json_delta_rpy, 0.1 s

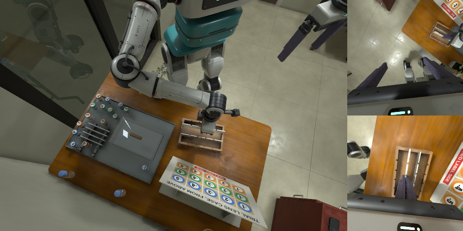R 474 -192 67, 0 0 -100, 84 -55 0, 3. L 420 133 380, 0 0 -100, 0 -100 0, 128. Base. Camera 652 -419 852, -34 15 -93, 38 93 1

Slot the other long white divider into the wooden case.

{"right": {"position": {"x": -0.1, "y": 0.0, "z": -3.5}, "grip": 0.00}}
